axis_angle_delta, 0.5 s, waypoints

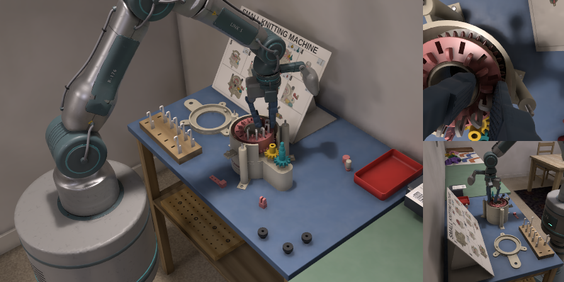R 558 -108 143, 1 -1 -100, 84 -54 1, 22. Base. Camera -309 -1098 1160, 43 64 -63, 79 -61 -8

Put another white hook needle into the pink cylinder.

position: 0.1 0.1 2.8; rotation: -0.31 -0.95 -0.05 0.2; gripper: 2.3
base: 0.0 0.0 0.0
